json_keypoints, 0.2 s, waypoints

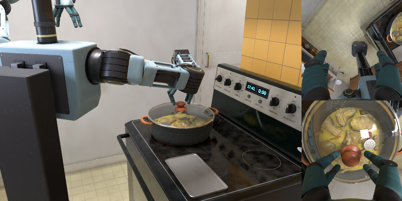R 548 -329 1090, 0 0 -100, -49 87 0, 56, tips 19 -36 131, 19 36 131, -19 37 130, -19 -37 131. L 452 219 1460, 0 0 -100, 0 -100 0, 112, tips 19 66 131, 19 -66 131, -19 -66 131, -19 66 131. Base. Camera -644 -611 1535, 88 32 -34, 34 -94 -2
{"right": {"points": [547.7, -329.4, 1210.2, 566.3, -362.2, 1090.1, 529.2, -296.0, 1090.3], "thumb": [18.8, -36.1, 130.6], "index": [18.6, 35.9, 130.7], "middle": [-18.6, 36.5, 130.4], "ring": [-18.6, -36.8, 130.6]}, "left": {"points": [452.6, 219.0, 1579.8, 452.4, 153.3, 1459.8, 452.4, 285.0, 1459.9], "thumb": [18.6, 66.1, 131.0], "index": [18.6, -66.1, 131.0], "middle": [-18.6, -66.1, 131.0], "ring": [-18.6, 66.1, 131.0]}, "base": [0.0, 0.0, 0.000]}

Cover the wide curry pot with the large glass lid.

{"right": {"points": [521.6, -324.4, 1254.3, 540.0, -357.1, 1134.2, 502.9, -291.0, 1134.4], "thumb": [18.6, -36.4, 130.4], "index": [18.6, 36.7, 130.9], "middle": [-18.6, 36.6, 130.4], "ring": [-18.6, -36.7, 130.7]}, "left": {"points": [451.8, 219.3, 1580.0, 451.9, 153.5, 1460.0, 451.8, 285.2, 1460.0]}, "base": [0.1, 0.0, 0.000]}
